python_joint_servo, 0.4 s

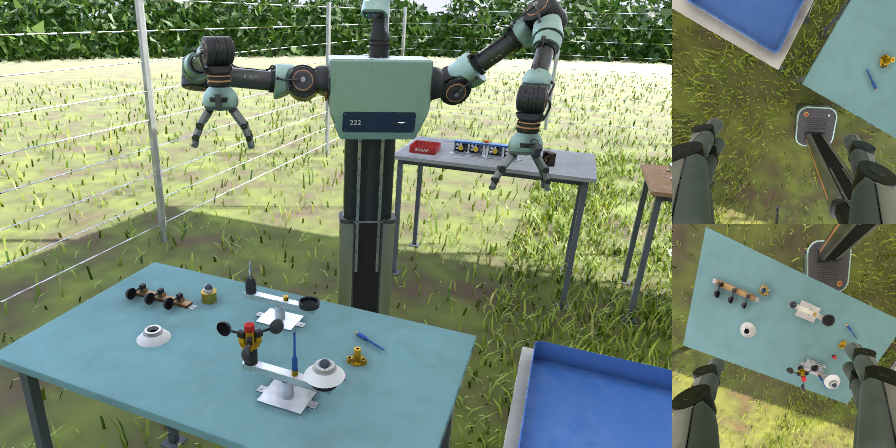R joints 18 93 116 101 -105 -63, 379 -451 558, 0 0 -100, 0 100 0, 126, tips 0 -75 146, 12 74 147, -12 74 147. L joints -21 136 122 121 -49 119, 411 359 452, 0 0 -100, 0 -100 0, 126, tips 0 75 145, 12 -74 147, -12 -74 147. Torso joints 929. Base. Camera 1820 -222 885, -93 5 -36, 5 100 2
right.servo_j([0.321, 1.631, 2.018, 1.768, -1.834, -1.107])
right.gripper.move(0.126)
right.move_thumb(0.000, -0.075, 0.146)
right.move_index(0.012, 0.074, 0.147)
right.move_middle(-0.012, 0.074, 0.147)
left.servo_j([-0.366, 2.378, 2.129, 2.105, -0.849, 2.081])
left.gripper.move(0.126)
left.move_thumb(0.000, 0.075, 0.145)
left.move_index(0.012, -0.074, 0.147)
left.move_middle(-0.012, -0.074, 0.147)
torso.move(0.929)
base.move(0.000, 0.000, 0.000)

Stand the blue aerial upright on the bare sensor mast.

right.servo_j([0.324, 1.631, 2.021, 1.768, -1.837, -1.104])
left.servo_j([-0.360, 2.387, 2.140, 2.108, -0.845, 2.089])
base.move(0.032, 0.090, 0.045)
